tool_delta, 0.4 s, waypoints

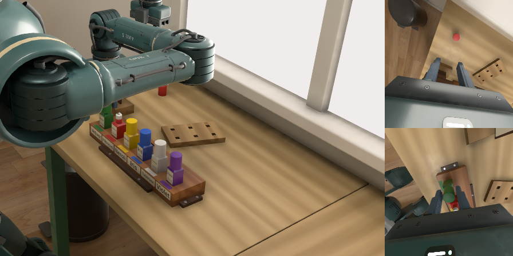R -172 602 1169, -1 100 0, 83 1 55, 33. L -85 533 1421, 0 100 0, 78 0 -62, 40. Base. Camera 699, 4 49 87, 100 -7 0

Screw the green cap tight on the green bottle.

R500500500500500396500 L500500500 B500500500
